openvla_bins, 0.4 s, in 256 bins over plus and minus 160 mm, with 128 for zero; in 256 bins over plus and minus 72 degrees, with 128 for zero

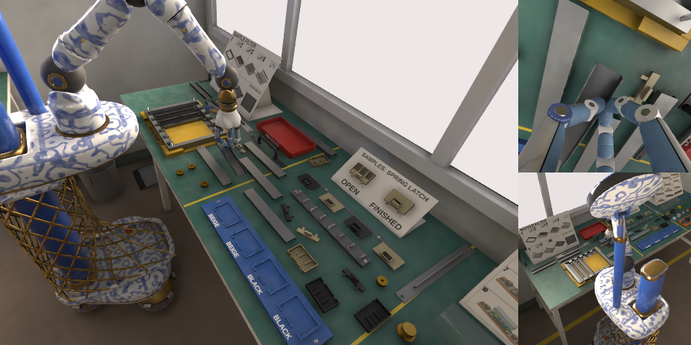R -111 -102 1058, -5 75 65, 90 -26 36, 0, tips 0 -8 146, 6 4 145, -5 4 146. Base. Camera 677, 6 -75 -66

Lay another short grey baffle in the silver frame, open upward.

85 78 165 125 174 168 27 128 128 128 128 128 128 128 128 128 128 128 128
